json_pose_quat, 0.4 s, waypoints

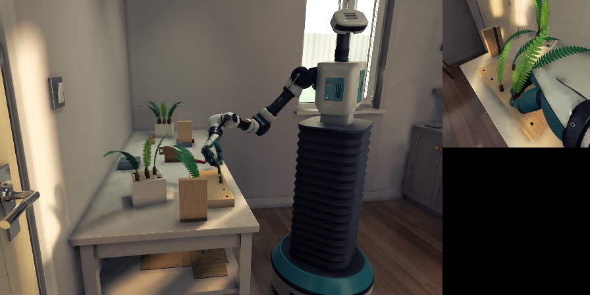R 555 -341 861, 13 59 -80, 96 -27 -4, 8, tips 15 34 124, 23 57 125, 6 57 125, -10 43 56, -22 42 51. Base. Camera 1586 399 1269, -79 -56 -26, -58 82 1
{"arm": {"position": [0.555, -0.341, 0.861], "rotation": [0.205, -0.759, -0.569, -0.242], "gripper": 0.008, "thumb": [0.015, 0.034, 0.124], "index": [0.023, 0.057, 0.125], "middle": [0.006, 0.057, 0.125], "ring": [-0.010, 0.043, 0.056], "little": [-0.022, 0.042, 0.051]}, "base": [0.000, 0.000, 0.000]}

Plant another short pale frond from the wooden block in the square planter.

{"arm": {"position": [0.537, -0.487, 0.916], "rotation": [0.178, -0.797, -0.533, -0.224], "gripper": 0.000, "thumb": [0.016, 0.043, 0.121], "index": [0.023, 0.052, 0.123], "middle": [0.006, 0.053, 0.123], "ring": [-0.010, 0.042, 0.056], "little": [-0.021, 0.041, 0.052]}}
